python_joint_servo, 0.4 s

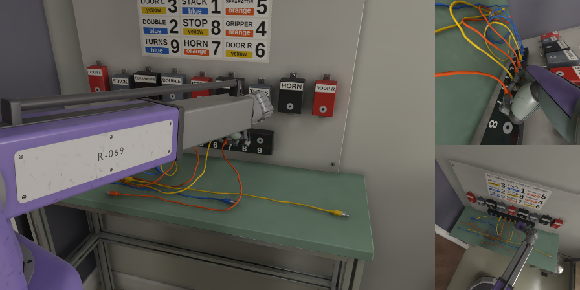R joints 1 80 253 52 -67 -131, 845 126 894, 54 16 -82, -21 98 5, 0, tips 18 37 104, 19 61 105, 7 33 70, -8 29 64, -17 31 56. Torso joints 692. Base. Camera -33 -403 1367, 76 49 -42, 54 -84 -1
arm.servo_j([0.020, 1.394, 0.253, 0.909, -1.162, -2.280])
arm.gripper.move(0.000)
arm.move_thumb(0.018, 0.037, 0.104)
arm.move_index(0.019, 0.061, 0.105)
arm.move_middle(0.007, 0.033, 0.070)
arm.move_ring(-0.008, 0.029, 0.064)
arm.move_little(-0.017, 0.031, 0.056)
torso.move(0.692)
base.move(0.000, 0.000, 0.000)

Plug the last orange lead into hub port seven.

arm.servo_j([0.019, 1.394, 0.256, 0.909, -1.161, -2.280])
arm.move_thumb(0.019, 0.044, 0.100)
arm.move_index(0.019, 0.055, 0.102)
arm.move_middle(0.007, 0.033, 0.071)
arm.move_ring(-0.008, 0.029, 0.063)
arm.move_little(-0.017, 0.031, 0.057)
